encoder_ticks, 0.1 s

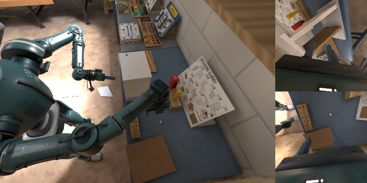R joints 94 2 -94 35 94 -92 -61, 626 -86 1096, 1 -4 -100, 100 6 1, 70. L joints 72 58 -107 143 1 -93 -32, 410 225 1034, 83 16 -54, -50 65 -58, 40. Torso joints 499. Base. Camera 495 -328 1712, 9 53 -85, 99 -15 1
3121,2074,974,2444,3112,1005,1355,70,2862,2712,833,3677,2065,990,1681,40,499,0,0,2048

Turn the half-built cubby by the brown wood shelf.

3121,2073,974,2444,3112,1005,1355,70,2825,2720,733,3637,1857,989,1614,40,499,0,0,2048
